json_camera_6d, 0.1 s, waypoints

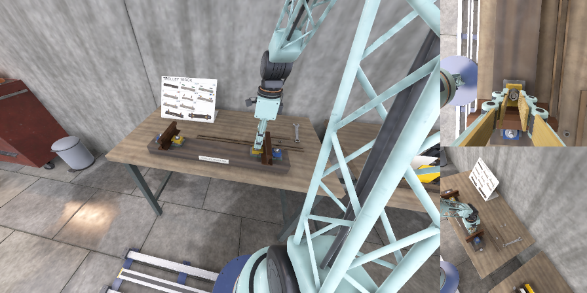R 187 -21 718, 0 75 67, 27 -64 72, 23. Base. Head -20 42. Camera 597, 0 -75 -66
{"arm": {"position": [0.187, -0.021, 0.718], "rotation": [-0.963, -0.177, 0.203, 0.269, -0.642, 0.718], "gripper": 0.023}, "base": [0.000, 0.000, 0.000], "head": [-0.344, 0.727]}

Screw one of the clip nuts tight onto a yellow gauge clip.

{"arm": {"position": [0.188, -0.021, 0.717], "rotation": [-0.971, 0.161, -0.176, -0.238, -0.647, 0.724], "gripper": 0.023}, "base": [0.000, 0.000, 0.000], "head": [-0.333, 0.726]}
